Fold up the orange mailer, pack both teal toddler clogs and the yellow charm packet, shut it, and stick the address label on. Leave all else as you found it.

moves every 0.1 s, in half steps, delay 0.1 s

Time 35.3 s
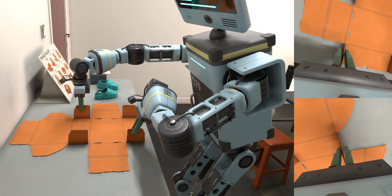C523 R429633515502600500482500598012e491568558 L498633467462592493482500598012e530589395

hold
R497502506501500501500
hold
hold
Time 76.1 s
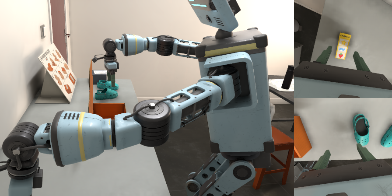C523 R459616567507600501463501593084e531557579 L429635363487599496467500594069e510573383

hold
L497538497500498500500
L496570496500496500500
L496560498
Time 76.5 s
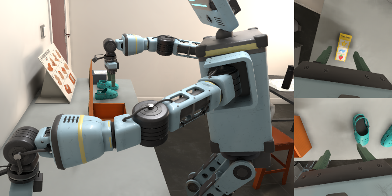C523 R459616567507600501463501593084e531557579 L428643362487599495465500594069e508576387

L499528499
hold
hold
L500500500500500500469
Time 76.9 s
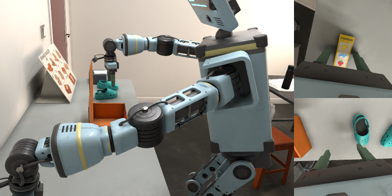C523 R459616567507600501463501593084e531557579 L428646362487599495465500594069e507578388

hold
hold
hold
hold
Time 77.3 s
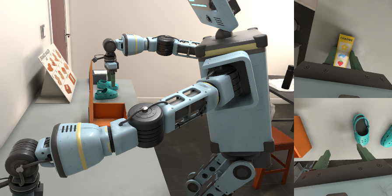C523 R459616567507600501463501593084e531557579 L428646362487599495465500594039e507578389

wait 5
L499470499
L500440500e514466474
L503416503e520456465
L508406509e524458464
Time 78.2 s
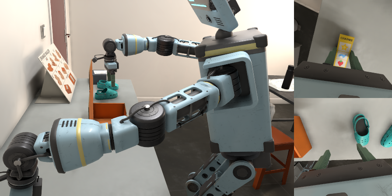C523 R459616567507600501463501593084e531557579 L428638362487599495465500594039e509572384

L517416528500502500500
L531436548
L543458564500504500500
L552476577500506500500
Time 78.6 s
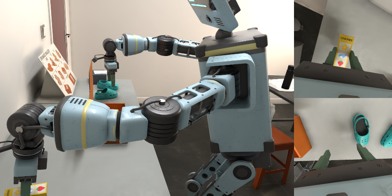C523 R459616567507600501463501593084e531557579 L433621370487599495466500594039e519566373

L557486586500506500500
L560490589500504500500
L560492589501504499500
L560492589501506499500
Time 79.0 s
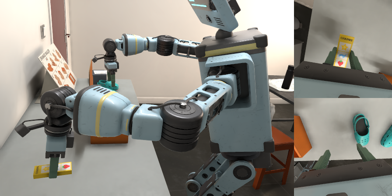C523 R459616567507600501463501593084e531557579 L447618389486599495470501595039e528564367

L559492590501506499500
L559490590501504499500
L559492590500504500500
L559492590500506500500
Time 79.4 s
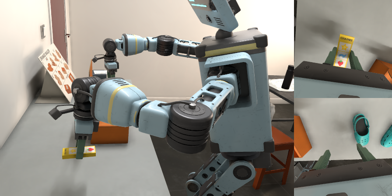C523 R459616567507600501463501593084e531557579 L460616408486599495474501596039e530564366

L558492593503506500500e486496508
L559490590501506499500
L556490593501506499500
L550492595501504499500
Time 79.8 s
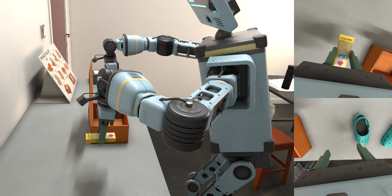C523 R459616567507600501463501593084e531557580 L474613428486599496478501598039e525564368

L533496600501504499500
L513498605
L491500606500502500500
L477502605500502500500
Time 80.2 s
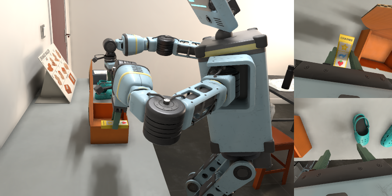C523 R459616567507600501463501593084e531557580 L480613450486599497481501598039e510568382

L472504605501502499500
L470506603
L470506603501502501500e451504597
L470504603501504501500
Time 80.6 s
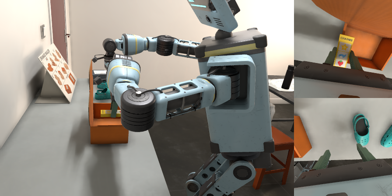C523 R459616567507600501463501593084e531557580 L474614473487599497482501598039e496571404

L473502592
L480506573
L485502546
L494500517
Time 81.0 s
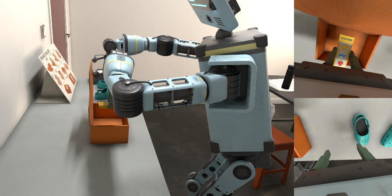C523 R459616567507600501463501593084e531557579 L468614492487599497483500599039e491571420

L499500501
hold
hold
L500524500
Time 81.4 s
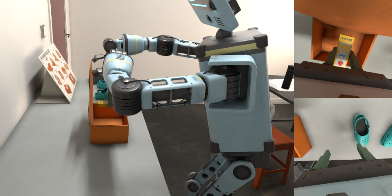C523 R459616567507600501463501593084e531557579 L468614493486599498483500599039e491571420

L499558499500502500500
L500582497
L500586497e507534499
L500586500e507532502
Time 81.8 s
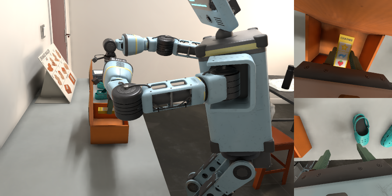C523 R459616567507600501463501593084e531557579 L468628493487599498484500599039e493578419

L500584500
L500568500
L500542500
L500520500
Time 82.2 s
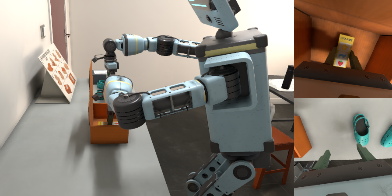C523 R459616567507600501463501593084e531557579 L468644493486599498484500599039e494585420

L501506501499500501514
hold
hold
hold
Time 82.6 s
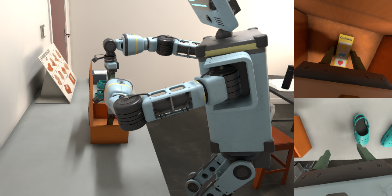C523 R459616567507600501463501593084e531557579 L468645493486599497484500599053e494585420

hold
L500476500
L500438500
L500414500
L500410500501500499500e489454497
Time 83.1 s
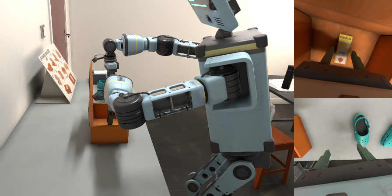C523 R459616567507600501463501593084e531557579 L468636493486599498484500599053e493581419

L500412494500504497500
L499414484499512499500
L505436473499522499500
L511460462497530497500
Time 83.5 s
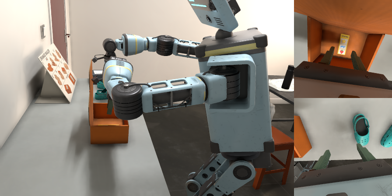C523 R459616567507600501463501593084e531557580 L468617491486599498491500600053e492572416

L516480455497534497500
L516488455499534496497
L517492457499534496500
L519494455497536497500
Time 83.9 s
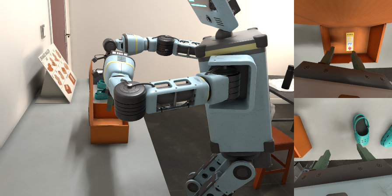C523 R459616567507600501463501593084e531557580 L471613481488599500516502599050e496570406

L519492455497536497500
L519492455497534497500
L516492455497534497500
L517494457496536496497e523486460
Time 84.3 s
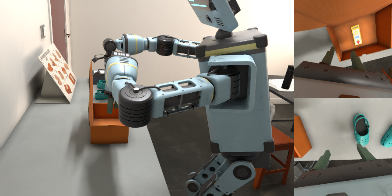C523 R459616567507600501463501593084e531557580 L476611471490600501543503590050e500569395

L517492457496536496500
L519492455499534496500
L517492454499534496500
L517492454497534497495
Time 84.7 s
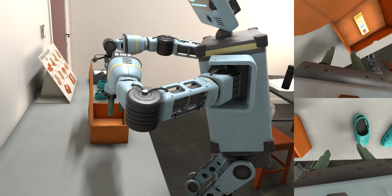C523 R459616567507600501463501593084e531557579 L480610461494600502565503576050e507566386

L517492457497536497500
L517490457497536497500
L516488455497534497500
L516488455497534497500
